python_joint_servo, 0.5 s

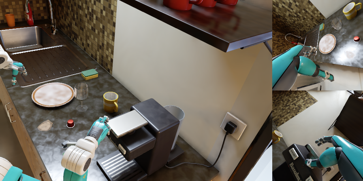R joints 11 47 74 128 66 -88 -2, 246 -393 293, 72 -17 -67, 65 -15 74, 45, tips 10 4 82, 16 58 83, 4 59 83, -7 26 44, -15 26 39. L joints 102 -5 -41 64 36 -113 44, 415 -21 304, 0 0 -100, -100 0 0, 63, tips 10 8 81, 14 -69 82, 3 -70 83, -8 -70 80, -19 -69 68. Torso joints 376. Camera -253 -504 818, 82 4 -58, 13 -98 12
right.servo_j([0.185, 0.828, 1.290, 2.238, 1.154, -1.536, -0.033])
right.gripper.move(0.045)
right.move_thumb(0.010, 0.004, 0.082)
right.move_index(0.016, 0.058, 0.083)
right.move_middle(0.004, 0.059, 0.083)
right.move_ring(-0.007, 0.026, 0.044)
right.move_little(-0.015, 0.026, 0.039)
left.servo_j([1.778, -0.093, -0.722, 1.115, 0.630, -1.979, 0.760])
left.gripper.move(0.063)
left.move_thumb(0.010, 0.008, 0.081)
left.move_index(0.014, -0.069, 0.082)
left.move_middle(0.003, -0.070, 0.083)
left.move_ring(-0.008, -0.070, 0.080)
left.move_little(-0.019, -0.069, 0.068)
torso.move(0.376)

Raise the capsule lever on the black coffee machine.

right.servo_j([0.196, 0.845, 1.211, 2.114, 1.118, -1.441, -0.103])
right.move_thumb(0.010, 0.003, 0.082)
right.move_middle(0.004, 0.058, 0.083)
right.move_ring(-0.006, 0.026, 0.044)
right.move_little(-0.014, 0.026, 0.039)
left.servo_j([1.774, -0.093, -0.725, 1.117, 0.630, -1.977, 0.761])
